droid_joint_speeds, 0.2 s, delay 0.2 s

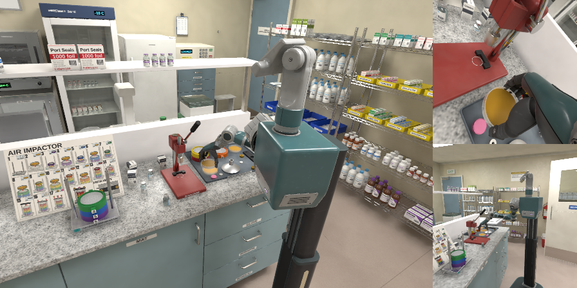R joints -47 21 62 123 47 -67 9, 189 -533 89, 0 1 -100, 78 -63 0, 80, tips 15 0 125, 21 94 126, 4 95 125, -13 90 121, -28 91 109. Torso joints 838. Base. Camera 370 620 789, -17 -88 -45, -99 16 5

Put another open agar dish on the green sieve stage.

[0.38, 0.13, -0.44, 0.22, 0.10, -0.28, -0.50, 0.33, 0.000, 0.000, 0.000, 0.000, 0.000, 0.000, 0.000, 0.000, 0.000, 0.000, 0.000, 0.000, 0.000, 0.000, 0.000, 0.003, 0.000, 0.000, 0.00]
